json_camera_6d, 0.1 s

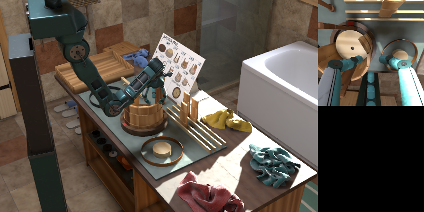R -22 -32 2054, -2 81 59, 7 59 -80, 47, tips 0 -32 152, 27 16 152, -27 16 152. Base. Camera 2184, -1 -83 -56
{"arm": {"position": [-0.022, -0.032, 2.054], "rotation": [0.998, -0.024, 0.064, 0.066, 0.590, -0.805], "gripper": 0.047, "thumb": [0.000, -0.032, 0.152], "index": [0.027, 0.016, 0.152], "middle": [-0.027, 0.016, 0.152]}, "base": [0.000, 0.000, 0.000]}

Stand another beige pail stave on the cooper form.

{"arm": {"position": [0.041, -0.042, 2.067], "rotation": [0.997, 0.000, 0.079, 0.065, 0.563, -0.824], "gripper": 0.047, "thumb": [0.000, -0.033, 0.152], "index": [0.027, 0.016, 0.152], "middle": [-0.027, 0.016, 0.152]}, "base": [0.000, 0.000, 0.000]}
